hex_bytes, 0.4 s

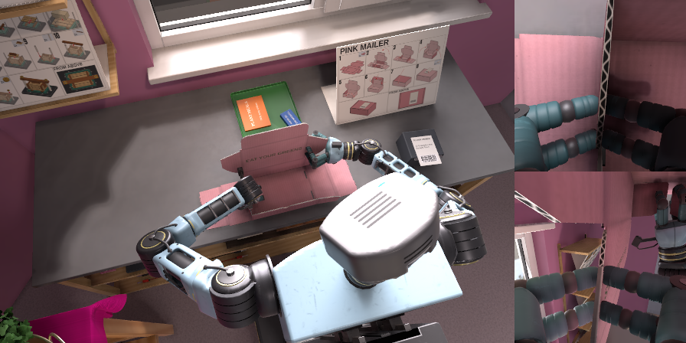R 144 1043 563, -100 4 7, -7 3 -100, 0, tips 19 -5 107, 19 7 108, -19 5 107, -19 -8 108. L -51 1170 437, -7 97 25, 96 0 27, 0, tips 19 7 108, 19 -7 106, -19 -7 108, -19 7 108. Base. Camera 1956, -1 91 42, 100 1 0

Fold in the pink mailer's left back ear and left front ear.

7FD8047FF800800800FFF8008008008008008008008008008008008007D880583580C7D9804FFF8007FD7F08008057EF800800800800800800800800800
